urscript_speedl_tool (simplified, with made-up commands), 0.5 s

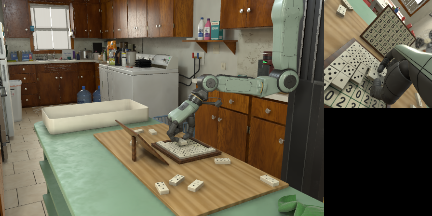R 73 396 1142, -6 99 11, -88 0 -47, 10, tips 22 35 129, 24 75 131, 8 54 76, -13 51 67. Camera 446, 0 22 98, 100 0 0

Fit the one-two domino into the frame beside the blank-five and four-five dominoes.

speedl(in_tool([0.013, 0.007, 0.023, -0.02, 0.04, 0.01]), a=5)
rq_move(255)
set_thumb([0.000, 0.000, 0.000])
set_index([0.000, 0.000, 0.000])
set_middle([0.000, 0.000, 0.000])
set_ring([0.000, 0.000, 0.000])
